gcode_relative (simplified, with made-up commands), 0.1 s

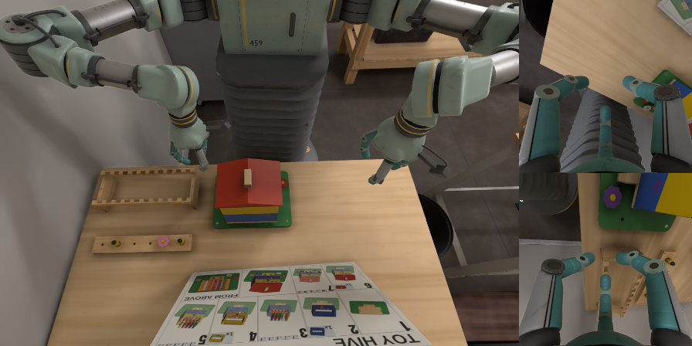R 395 -192 107, 14 -3 -99, 93 -33 14, 37, tips 0 -26 147, 23 13 147, -23 13 147. L 436 261 189, 0 1 -100, 92 -40 0, 57, tips 0 37 147, 31 -18 146, -32 -18 147. Base. Camera 734 23 705, -46 -6 -89, -7 100 -3

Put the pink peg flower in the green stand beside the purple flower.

T1 G91 G1 X5.8 Y-3.1 Z0.6 A0.4 B0.1 C-4.0 S37.1
T2 G91 G1 X0.0 Y0.0 Z0.0 A0.0 B0.0 C0.0 S57.1
